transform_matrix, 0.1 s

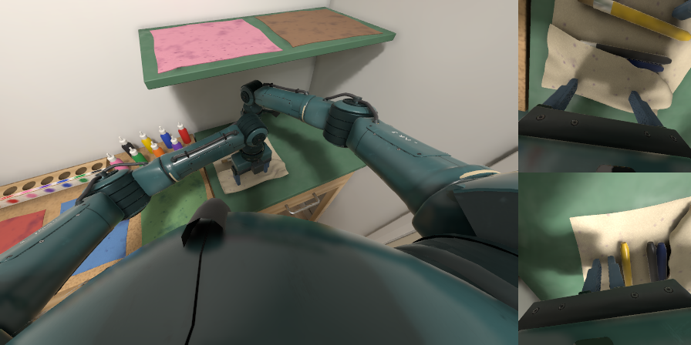R 598 -101 814, 0 5 -100, -97 -23 -1, 14. L 433 -67 829, 8 2 -100, 29 -96 0, 93. Base. Head -13 54. Camera 100 -16 1308, 57 -13 -81, -22 -97 0
right matrix: 0.234 -0.972 -0.005 0.598 -0.971 -0.234 0.048 -0.101 -0.048 -0.007 -0.999 0.814; gripper: 0.014
left matrix: 0.952 0.294 0.084 0.433 0.293 -0.956 0.021 -0.067 0.086 0.004 -0.996 0.829; gripper: 0.093
base: 0.000 0.000 0.000
head: -0.226 0.945

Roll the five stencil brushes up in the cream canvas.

right matrix: 0.234 -0.972 -0.005 0.598 -0.971 -0.234 0.049 -0.101 -0.049 -0.007 -0.999 0.813
left matrix: 0.952 0.294 0.083 0.427 0.294 -0.956 0.020 -0.069 0.085 0.006 -0.996 0.828
